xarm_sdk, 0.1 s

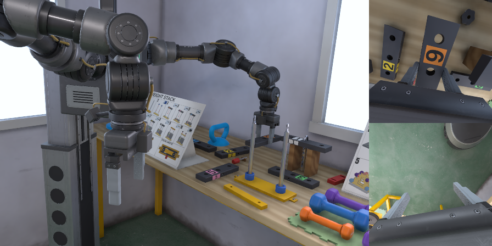R 355 -549 1015, 0 0 -100, 0 100 0, 110. L 621 387 865, 0 0 -100, 81 -58 0, 56. Base. Camera 604 -1134 1308, -22 94 -25, 97 24 3
right.set_servo_cartesian([355.3, -549.3, 1015.2, -179.9, -0.1, -180.0])
right.set_gripper_position(850)
left.set_servo_cartesian([621.1, 386.6, 865.2, -179.9, 0.1, 54.4])
left.set_gripper_position(432)
base.move(0.0, 0.0, 0.0)

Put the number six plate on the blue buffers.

right.set_servo_cartesian([353.8, -550.1, 1015.2, -180.0, 0.0, -180.0])
left.set_servo_cartesian([619.9, 385.1, 871.3, -180.0, 0.0, 54.5])
left.set_gripper_position(355)
